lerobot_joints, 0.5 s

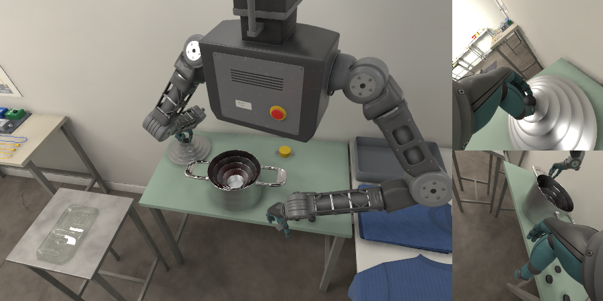R joints -17 48 -105 115 -53 -57 58, -142 -94 151, -7 -15 -99, 46 87 -17, 79, tips 15 0 124, 21 93 125, 4 94 126, -12 94 122. L joints -35 29 9 92 -6 -71 113, 185 572 81, 1 0 -100, 25 -97 0, 23, tips 15 -28 123, 24 -66 125, 5 -66 125, -10 -43 56. Torso joints 622. Base. Camera -692 -291 1171, 58 40 -71, 47 -87 -11
{"right_j1.pos": -16.7, "right_j2.pos": 47.6, "right_j3.pos": -104.7, "right_j4.pos": 114.7, "right_j5.pos": -52.6, "right_j6.pos": -56.9, "right_j7.pos": 58.1, "right_grip.pos": 82, "right_thumb_x.pos": 15.0, "right_thumb_y.pos": -0.2, "right_thumb_z.pos": 124.3, "right_index_x.pos": 20.6, "right_index_y.pos": 93.3, "right_index_z.pos": 125.5, "right_middle_x.pos": 4.4, "right_middle_y.pos": 94.0, "right_middle_z.pos": 125.6, "right_ring_x.pos": -12.5, "right_ring_y.pos": 94.3, "right_ring_z.pos": 122.0, "left_j1.pos": -34.7, "left_j2.pos": 28.6, "left_j3.pos": 9.3, "left_j4.pos": 91.9, "left_j5.pos": -6.0, "left_j6.pos": -70.8, "left_j7.pos": 112.6, "left_grip.pos": 24, "left_thumb_x.pos": 15.0, "left_thumb_y.pos": -28.4, "left_thumb_z.pos": 123.5, "left_index_x.pos": 24.0, "left_index_y.pos": -65.8, "left_index_z.pos": 125.1, "left_middle_x.pos": 5.4, "left_middle_y.pos": -66.5, "left_middle_z.pos": 124.9, "left_ring_x.pos": -10.0, "left_ring_y.pos": -42.9, "left_ring_z.pos": 55.8, "t1.pos": 622.2, "forward.pos": 0.0, "left.pos": 0.0, "turn_left.pos": 0.0}

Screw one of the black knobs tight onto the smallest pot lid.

{"right_j1.pos": -16.7, "right_j2.pos": 47.7, "right_j3.pos": -104.7, "right_j4.pos": 114.7, "right_j5.pos": -52.7, "right_j6.pos": -56.9, "right_j7.pos": 58.1, "right_grip.pos": 82, "right_thumb_x.pos": 15.0, "right_thumb_y.pos": -0.2, "right_thumb_z.pos": 124.3, "right_index_x.pos": 20.6, "right_index_y.pos": 93.1, "right_index_z.pos": 125.4, "right_middle_x.pos": 4.3, "right_middle_y.pos": 94.2, "right_middle_z.pos": 125.6, "right_ring_x.pos": -12.4, "right_ring_y.pos": 94.5, "right_ring_z.pos": 122.0, "left_j1.pos": -53.0, "left_j2.pos": 47.2, "left_j3.pos": 2.7, "left_j4.pos": 89.7, "left_j5.pos": -21.8, "left_j6.pos": -17.7, "left_j7.pos": 95.7, "left_grip.pos": 9, "left_thumb_x.pos": 17.2, "left_thumb_y.pos": -53.1, "left_thumb_z.pos": 114.6, "left_index_x.pos": 21.5, "left_index_y.pos": -51.3, "left_index_z.pos": 120.8, "left_middle_x.pos": 5.4, "left_middle_y.pos": -53.5, "left_middle_z.pos": 119.7, "left_ring_x.pos": -9.9, "left_ring_y.pos": -42.1, "left_ring_z.pos": 56.3, "t1.pos": 622.4, "forward.pos": 0.0, "left.pos": -0.1, "turn_left.pos": 0.0}
